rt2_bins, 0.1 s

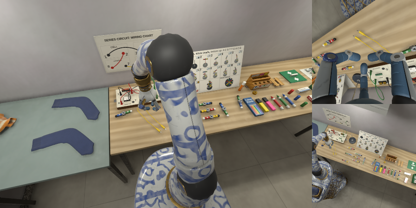R 454 45 177, -13 -15 -98, 83 52 -19, 20, tips 0 -18 133, 16 9 133, -15 9 132. Base. Head -14 53. Camera 11 133 812, 58 -15 -80, -24 -97 0

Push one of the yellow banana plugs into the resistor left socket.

0 125 127 108 119 146 128 219 128 128 128 128 128 128 128 128 128 128 128 128 128 128
